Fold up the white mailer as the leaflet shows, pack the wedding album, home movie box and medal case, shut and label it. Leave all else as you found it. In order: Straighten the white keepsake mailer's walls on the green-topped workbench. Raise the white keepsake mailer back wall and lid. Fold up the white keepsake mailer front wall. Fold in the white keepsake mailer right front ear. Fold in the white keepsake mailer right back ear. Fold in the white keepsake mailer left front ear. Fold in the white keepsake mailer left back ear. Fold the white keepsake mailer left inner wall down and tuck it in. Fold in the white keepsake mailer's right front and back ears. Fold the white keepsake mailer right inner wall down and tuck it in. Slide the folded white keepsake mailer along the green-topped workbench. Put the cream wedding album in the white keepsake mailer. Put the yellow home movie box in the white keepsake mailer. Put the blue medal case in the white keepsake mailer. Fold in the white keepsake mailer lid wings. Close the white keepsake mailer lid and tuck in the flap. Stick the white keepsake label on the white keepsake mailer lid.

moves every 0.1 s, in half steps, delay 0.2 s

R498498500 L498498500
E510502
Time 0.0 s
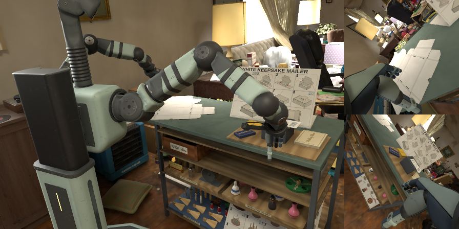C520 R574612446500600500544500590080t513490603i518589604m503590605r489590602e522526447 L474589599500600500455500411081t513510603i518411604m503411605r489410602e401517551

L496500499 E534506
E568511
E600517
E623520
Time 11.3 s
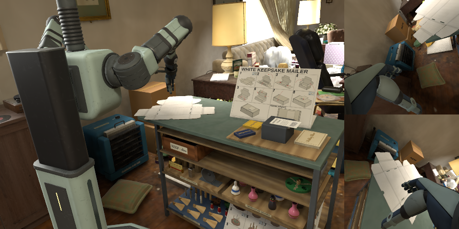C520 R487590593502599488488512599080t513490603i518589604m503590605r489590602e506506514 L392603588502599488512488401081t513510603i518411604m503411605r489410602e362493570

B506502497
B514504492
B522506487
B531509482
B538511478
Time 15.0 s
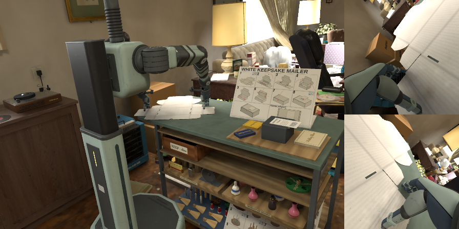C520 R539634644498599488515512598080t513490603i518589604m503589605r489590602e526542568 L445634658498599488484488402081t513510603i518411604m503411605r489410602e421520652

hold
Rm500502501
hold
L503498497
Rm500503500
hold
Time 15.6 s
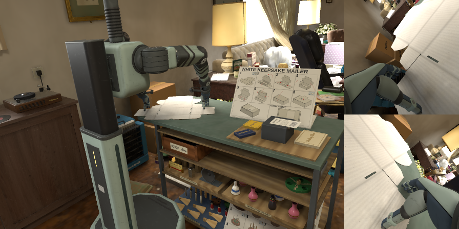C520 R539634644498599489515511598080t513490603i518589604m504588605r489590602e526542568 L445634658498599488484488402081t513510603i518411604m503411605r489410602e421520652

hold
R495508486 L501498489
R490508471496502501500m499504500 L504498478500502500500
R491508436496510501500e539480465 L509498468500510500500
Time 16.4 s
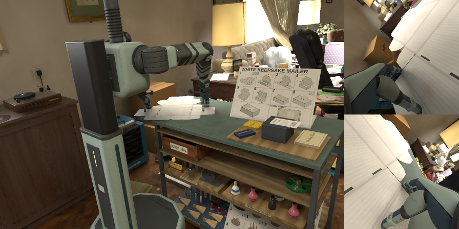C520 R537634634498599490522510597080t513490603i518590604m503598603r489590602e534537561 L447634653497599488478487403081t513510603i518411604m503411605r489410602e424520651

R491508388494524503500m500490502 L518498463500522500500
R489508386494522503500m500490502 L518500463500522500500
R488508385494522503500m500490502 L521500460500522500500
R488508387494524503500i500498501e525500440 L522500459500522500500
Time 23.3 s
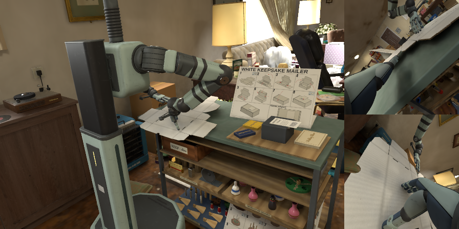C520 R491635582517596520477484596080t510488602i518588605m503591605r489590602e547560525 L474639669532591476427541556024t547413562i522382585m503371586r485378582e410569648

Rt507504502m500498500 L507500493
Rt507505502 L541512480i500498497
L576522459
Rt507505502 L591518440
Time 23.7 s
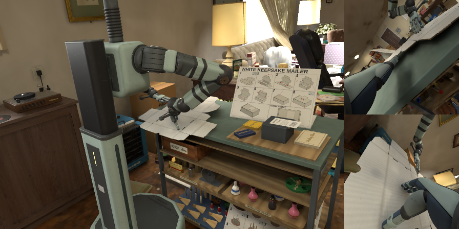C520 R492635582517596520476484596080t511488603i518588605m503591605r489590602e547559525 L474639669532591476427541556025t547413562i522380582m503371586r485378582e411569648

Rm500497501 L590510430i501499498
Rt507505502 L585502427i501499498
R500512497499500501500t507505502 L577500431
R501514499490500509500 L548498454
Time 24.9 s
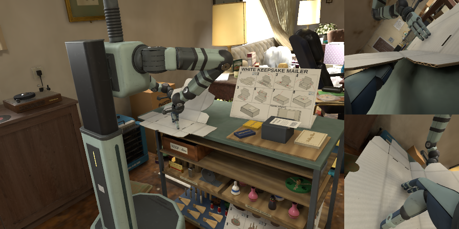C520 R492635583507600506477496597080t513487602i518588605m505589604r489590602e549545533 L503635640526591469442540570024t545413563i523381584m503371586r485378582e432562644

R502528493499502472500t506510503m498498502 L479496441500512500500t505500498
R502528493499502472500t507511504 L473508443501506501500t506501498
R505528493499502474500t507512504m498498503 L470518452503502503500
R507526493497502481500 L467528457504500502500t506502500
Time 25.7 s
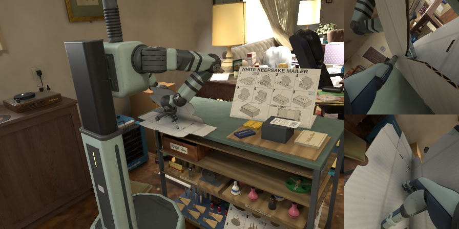C520 R491635583536593511477498597080t513488603i516589604m502589606r489590602e539550551 L493636618519593467453538580022t545411560i523381584m503371586r485378582e439548645

Rm501499500 L518486589500488500500t503502502
Rt508513503 L509502591500484500500
R510522491496502501500i504499501m502498500 L495512593500480500500
R515498489496502514500t508512503e538496431 L465506587500480500500t499500500
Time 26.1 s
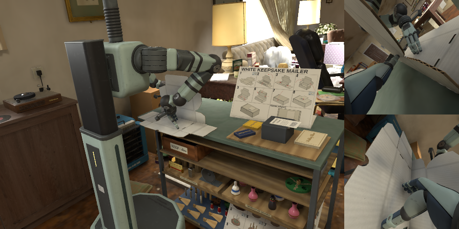C520 R491635583536593510477499597080t512489603i516590604m502590606r489590602e540551550 L496632632520593469449537577025t550414563i523381584m503371586r485378582e434550647

R521474484500500527500i504497501m502497500e556472388 L438494574500480500500t497498499
R531462475512500532500e550482361 L426482564501480499500t497498499
R539462463524500527500t498498500i499499500m500501499e534496349 L422478557503480500500
R548470457531500523500t494491498i498501500 L419470554504480502500
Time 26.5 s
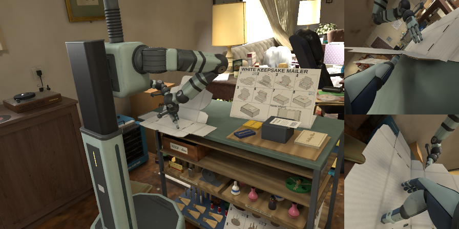C520 R494633582527596508478498598079t519497605i520589604m504588606r489590602e547549537 L490633651524593472438537569025t549414563i523381584m503371586r485378582e424556650

R549474459533500522500t494491498i498501500 L419464548505480506500t499500500e445434522
R552478459534500520500t496494498 L417458542507478510500t500501500i500498497
R552480459534500520500 L420454531508480512500t499500500
R551480457534500523500 L447466518507486507500
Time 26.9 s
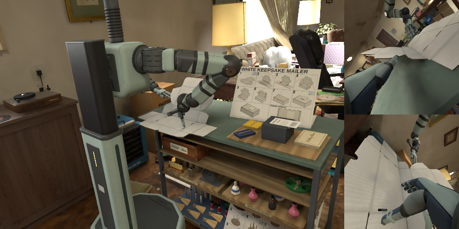C520 R503626574509596527480475595080t515493604i519590604m504589605r489590602e551547506 L473627664527594479427534560024t547413562i523381583m503371586r485378582e412545656

R548480460531500523500
R531488475520500514500 L497500500
R510494491 Lt501500500
hold
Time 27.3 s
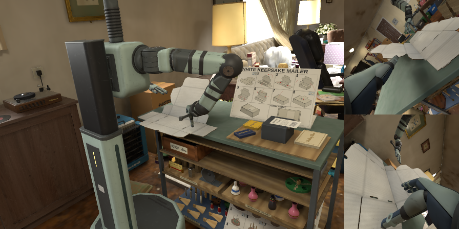C520 R512622567496588547485453587080t513490603i518589604m504589605r489590602e547543485 L462620668524596485420528553024t546413562i522381584m503371586r485378582e405531657

hold
hold
hold
Lt501501501i500501501
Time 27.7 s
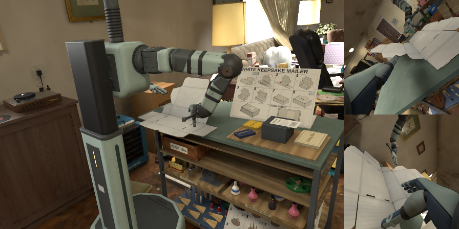C520 R515621565492585552487447584080t513490603i518589604m504589605r489590602e546543483 L462621669523596485420528553024t547413562i522381584m503371586r485378582e406532657

Lt514514508i498507507m500504504r500502501
Lt518537523i497515513m500513511r502508508
R499500499 L499498499t503561535i496522515m500525515r503515512
Lt468575534m500528514r504526516
Lt451564519i498514507m500525508
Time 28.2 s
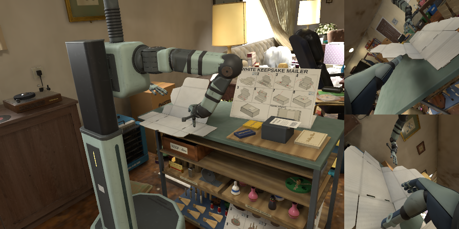C520 R515621565492585552487447584080t513490603i518589604m504589605r489590602e546543483 L462621669523596485420528553031t560427572i521390592m503377591r485381585e406532657

Lt460537505r501515507
Lt480518498
Lt493507498r500503501
R503500500496504501500 L499500493500494503500t496503499
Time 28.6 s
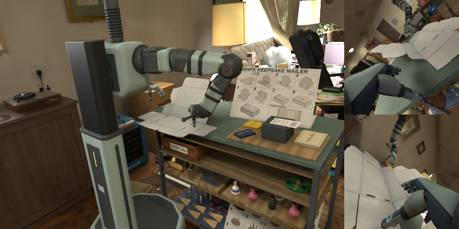C520 R515621565493585552487447584080t513490603i518589604m504589605r489590602e546543483 L462620669523596485420528553081t521503605i518409604m503409605r489407601e406531657

R510500502488516505500 L500500482498480507500
R515498502481524506500 L497500473499468511500
R517498504480528507500 L496498469499466511500
R518500505480528507500 L496498469499466511500
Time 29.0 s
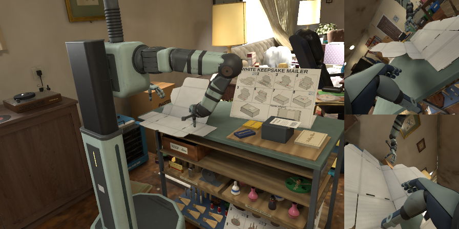C520 R516622566494587549492450587080t513490603i518589604m504589605r489590602e546542483 L462621667522597486416526548081t513510603i517411604m503410605r489410602e406529657

R518500505478526506500 L497500470499466511500
R518500505478526506500e504490507 L496502471499466511500
R518500505478528506500e506490513 L497502470499466511500
R518500505478528506500 L497500470499464511500
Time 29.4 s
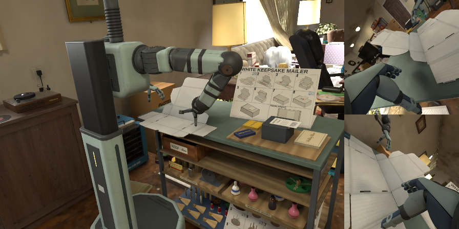C520 R520622566498593536513465593080t513490603i518589604m504589605r489590602e546540483 L461621661517598490405518524081t513510603i517411604m503410605r489410602e407519655

R517500504480526507500 L497498470499466511500
R518500505480526507500 L497500470498466510500
R518502505478526506500 L497500470498466510500
R518502505478528506500 L499500472499466511500
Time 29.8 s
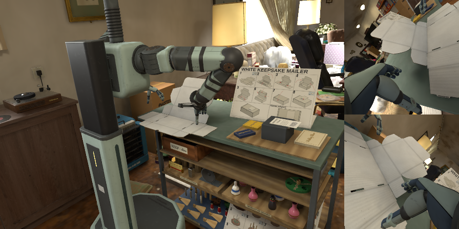C520 R524622567498598521533480592080t513490603i518589604m504589605r489590602e548537487 L461621655510599493401510498081t513510603i517411604m503410605r489410602e408513653

R518502505478528506500 L499500472499466511500
R520504504478528506500 L496500471499466511500
R521506503478528506500 L496498471499466511500
R518520505478526506500 L496500471499466511500
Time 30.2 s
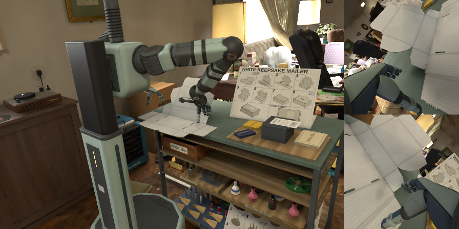C520 R528623568496600507551496586080t513490603i518589604m504589605r489590602e551527501 L460622649504600494404502472081t513510603i517411604m503410605r489410602e412510651

R508546509483522505500 L497500470498466510500
R501552510489516502500 L500502470498466510500
R498530504 L500504470499464511500
R499508499 L502520469501468510500
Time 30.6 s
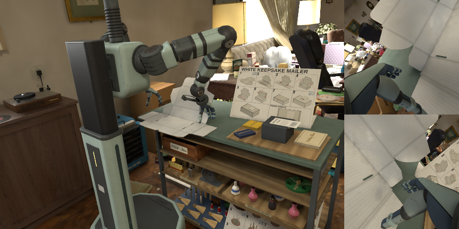C520 R532628569492600494566510575080t513490603i518589604m504589605r489590602e550521524 L460622643497600493414494449081t513510603i517411604m503410605r489410602e421506648

R497500497 L506546468501474507500
R496504498 L506560473500482506500
R493514495e503518500 L497548481
R488516489e505520493 L485526484
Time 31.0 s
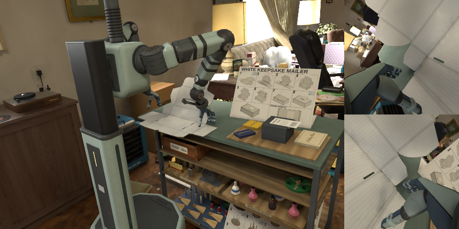C520 R532632570492599492568512572080t513490603i518589604m504589605r489590602e549523529 L460625638492599492427489432081t513510603i517411604m503410605r489410602e439509640

R482508483 L477508480501498499500
R477506477499498501500m500499501 L473502473
R476504473497496503500m500496502 L475500472500496500500
R484484479497496503500 L480480480
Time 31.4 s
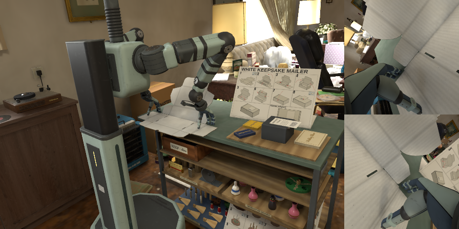C520 R530634569493599493568510572080t513490603i518589604m503593604r489590602e550526529 L458634633491599492432488428081t513510603i517411604m503410605r489410602e444517639

R501444489m500493502 L490438501
R513406496m500497500 L495404515e445394496
R512390492m500500499 L489390515
R506410489m500501500 L487410506
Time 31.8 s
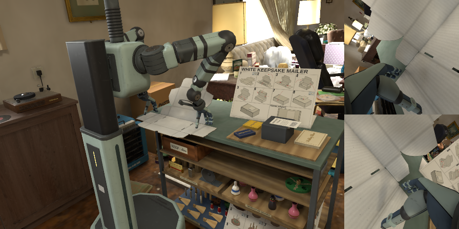C520 R528629565492599491566512574080t513489603i518589604m503589606r489590602e550522526 L455629630491599492433488426081t513510603i517411604m503410605r489410602e444512638

R503452492 L491452502
hold
hold
R500500503
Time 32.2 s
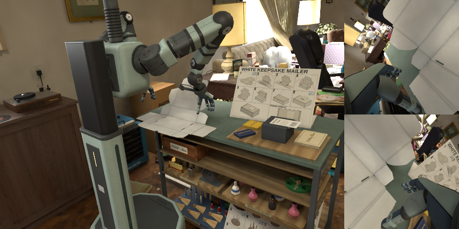C520 R530611563492599492567512574080t513490603i518589604m503589605r489590602e546506517 L452611632492599492433488426081t513510603i517411604m503410605r489410602e432493634

L497500497499500499500
hold
R494496500
hold
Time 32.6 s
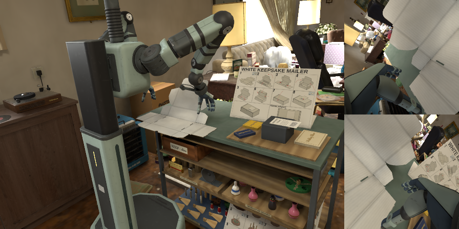C520 R530612564492599491566512574080t513490603i518589604m503589606r489590602e546506517 L453611632491599491433488427081t513510603i517411604m503410605r489410602e432493635

R497498500
hold
L497498500
hold
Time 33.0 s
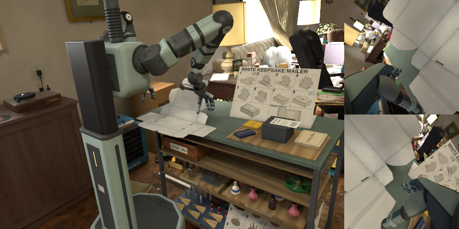C520 R530611564492599491566512574080t513490603i518589604m503589606r489590602e546505518 L453611632492599491433488427081t513510603i517411604m503410605r489410602e432493635

Rt500498499i500502499m500501499
Rt500492497i500509496m500506497r500503499
Rt498486493i499514492m500514492r500508495
Rt500483488i499517488m500515490r500516489
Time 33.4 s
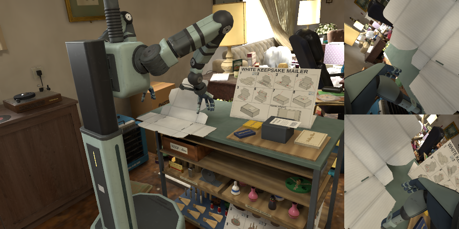C520 R530611564492599491566512574080t513489603i518589604m503589605r489590602e546505518 L453611632492599491433488427081t513510603i517411604m503410605r489410602e431493635

Rt499487489i500513490m500514489r500517488
Rt499493493i500508492m500509493
Rm500505496r500506495
Rt501499499
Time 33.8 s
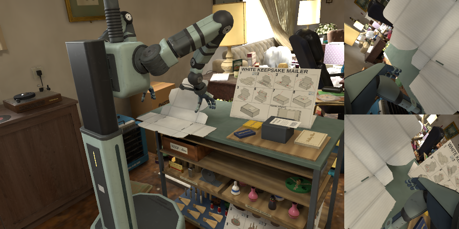C520 R530611564492599491566512574080t512471592i517606594m503606595r489605593e546505518 L453611632492599491433488427081t513510603i517411604m503410605r489410602e431493635

Rt501500499
Rt501500499 B494499500
B481497500
B465495500
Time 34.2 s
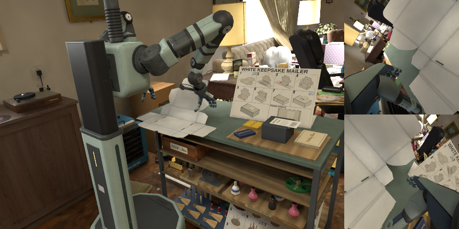C520 R530611564492599491566512574080t512469589i517610590m503610591r489611588e546505518 L453611632492599491433488427081t513510603i517411604m503410605r489410602e431493635

B453493500
B445492500
B444492500
B447493500
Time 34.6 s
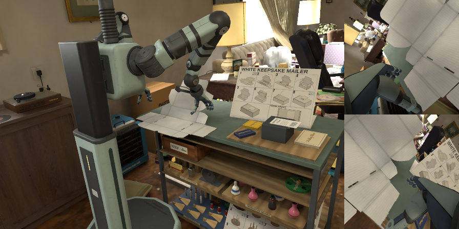C520 R523611553492599491566512574080t513469589i517610590m503610591r489611588e538505507 L446611621492599491433487427081t513510603i517411604m503410605r489410602e424493624

B457494500
B470495500
R501500504 B486498500
hold
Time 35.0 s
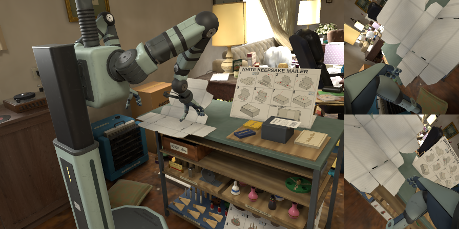C520 R511611535492599491566512574080t513469589i517610590m503610591r489611588e526505488 L434611603492599491433488427081t513510603i517411604m503410605r489410602e411493606

hold
hold
hold
hold
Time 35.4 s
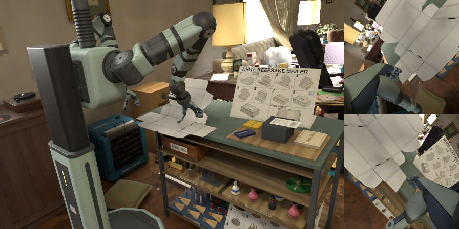C520 R508611531492599491566512574080t513469589i517610590m503610591r489611588e524505485 L431611600492599491433488427081t513510603i517411604m503410605r489410602e409493603

hold
L500500500
hold
hold
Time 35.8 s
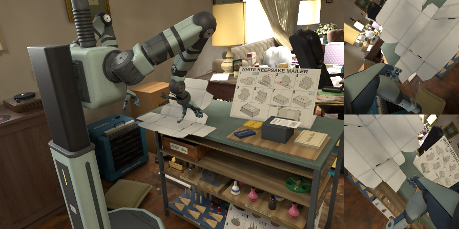C520 R508611531492599491566512574080t513469589i517610590m503610591r489611588e524505485 L431611599492599491433488427081t513510603i517411604m503410605r489410602e409493603

R493504501507488499500t500501501i500498501m500499501r500499501 L515502502500514497500
R489508502514476495500t500504504i500495504m500495504r500496504 L534504505500530497500
R489512502517470492500t500508507i500492507m500492507r500492506 L542504505500536497500
R490512504519470494500t500510508i500490507m500490507r500490508 L544504507502536496500
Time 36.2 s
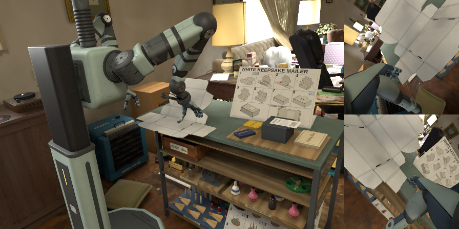C520 R508612532492599493564511576080t513469589i517609590m503610591r489611588e525507482 L432611600492599491430488429081t513510603i517411604m503410605r489410602e408494604

R490512504519470494500t500508506i500489507m500489507r500489508 L542504508502536496500
R490510504517470492500t500506504i500489507m500489507r500489507 L543504509500536494500
R489510502517470492500t500504503i500491506r500494503 L541504509500536494500
R487512504519470494500t500505503i500496503m500495503r500494503 L541506509502536496500
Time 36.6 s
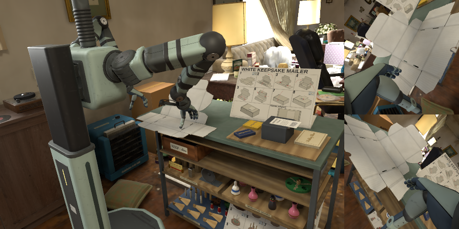C520 R506614533497600504547498588080t513479597i517598599m503599600r489600597e527523460 L442612601492600494414490450081t513510603i517411604m503410605r489410602e402497610

R487512504520470493500t500506503i500496502m500496502r500496502 L541506509502536496500
R489512502520472493500t500506502m500499500 L542504508499536496500
R487514501520472493500t500509503i500496502m500499500 L542504508499536496500
R482514500520472493500t500501501i501500500 L541504509502534496500
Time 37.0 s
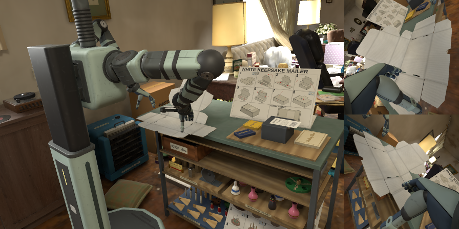C520 R504617534500599517526484595080t513485601i517590604m503591605r489591601e523534447 L452614603494600497403494475081t513510603i517411604m503410605r489410602e400501612

R476516500522474494500t500501500i500499500m500499500 L542506508502534496500
R469516498523476496500t500498499i500502499 L541506506500536494500
R458520492527478497500t500499500 L542506508500536494500
R448522490528480499500 L542506508500534497500
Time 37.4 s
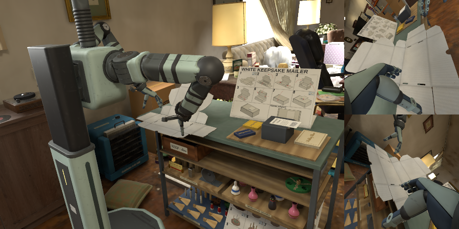C520 R501620535500596529508471595080t512491603i518588605m503590605r489590602e523538447 L460614605496600498400496498081t513510603i517411604m503410605r489410602e403505613

R440526490530482500500 L545510505500536497500
R440532492531486502500 L548514503500536494500
R444546494532488503500 L554526497500534494500
R448560499532490503500 L559540488502530496500
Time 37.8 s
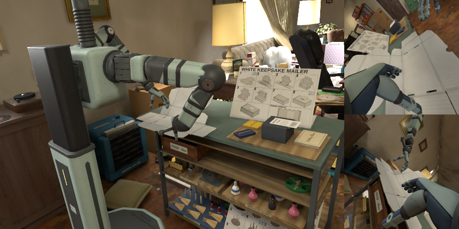C520 R490625534494587550491450586080t512489603i518589604m503590605r489590602e525547454 L471616607499600499404499528081t513510603i517411604m503410605r489410602e409510613

R456576507531494505500e455624543 L558558475500520497500
R467586517531498505500e432628520 L550566469501510499500
R480584526529500506500e417618507 L527554476500504500500
R490578533527500506500e408606505 L508534491
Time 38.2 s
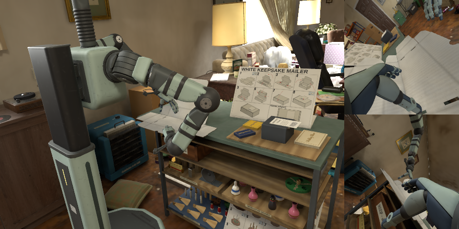C520 R480635534489574566487433573080t512489603i518589604m503590605r489590602e520570465 L482623605501600499412501547081t513510603i517411604m503410605r489410602e419523611

R499558547518500502500e423578516 L499526499
R509528564508502500500 L496528501
R511492557 L497522503
R507464532 L496522501
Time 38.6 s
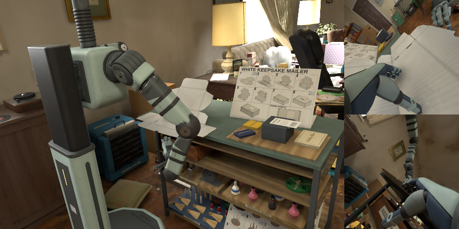C520 R477653543485557581490418556080t512489603i518589604m503590605r489590602e503592467 L488634601501600499414502550081t513510603i517411604m503410605r489410602e424532609

R508448512493502498500
R507440510487502498500 L493520501501500504500
R505438514482502498500 Lm499498502
R507440520478506496500r499503499 Lm499497502
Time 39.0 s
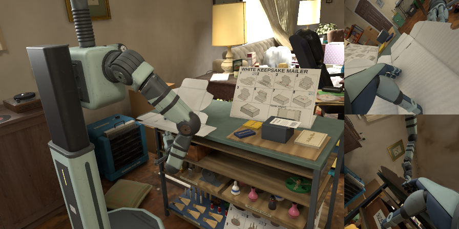C520 R478649550486557581491418556080t512489603i518589604m503590605r490588603e507589471 L488635601503600499414503550081t513512603i517411604m504412604r489410602e424534609

R513444526472508496500r499504499 Lt499497501
R517452531469510495500r499506498
R521460535468512497500r499508498e530448497 Lt499497501m499497501
R522470537468514497500r499508497
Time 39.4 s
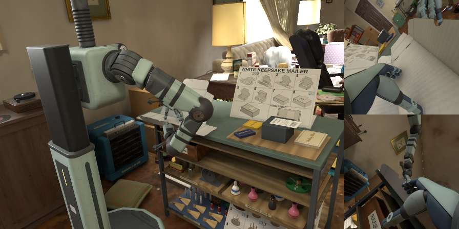C520 R480637553490568573491426567080t512489603i518589604m503590605r490586603e518575470 L489635601504600499414504550081t513512603i517411604m504412605r489410602e423534609

R523478538468514497500r499509497 Lm500497501
R526484538466514498500r498510497
R525494537466514498500r498510497
R525504534467514500500r497509497 Lt498499500
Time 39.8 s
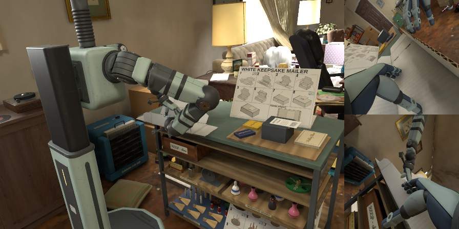C520 R484630560498584554498446584080t512490603i518589604m503590605r491586603e524566471 L489635601504600499414504550081t513510603i517411604m503411605r489410602e423534609

R509492510469516501500
R489466475470520503500 Lm501497501
R472456447473524503500r497502500
R467462433479526503500r498499501e502488482
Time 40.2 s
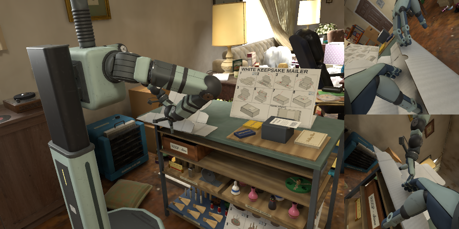C520 R488629565502594533507467594080t512490603i518589604m503590605r490595600e527558479 L489635601504600499414504550081t513511603i517411604m503410605r489410602e423534609

R473476446486520502500r499498501e499500484
R487490471r500497501e499502493
R496498493497502500500r501496501e500500500 Lt497499500
Rr501496501e500500500
